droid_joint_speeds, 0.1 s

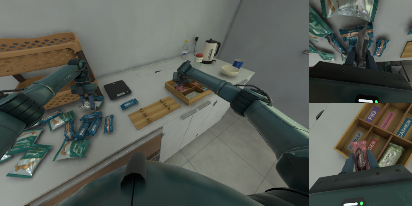R joints 70 30 -70 62 -142 66 57, 711 -283 1026, 60 -22 -77, -36 -93 0, 36. L joints 79 22 -72 35 -105 112 7, 558 292 1025, -38 4 -92, -10 -100 0, 29. Torso joints 501. Base. Head -8 44. Camera 111 -11 1433, 71 -10 -69, -14 -99 0

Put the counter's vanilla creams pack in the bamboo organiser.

[0.00, 0.00, 0.00, 0.00, 0.00, 0.00, 0.00, 0.68, 0.02, -0.01, 0.00, -0.01, 0.03, 0.11, 0.00, 0.76, 0.000, 0.000, 0.000, 0.00, 0.00, 0.00]
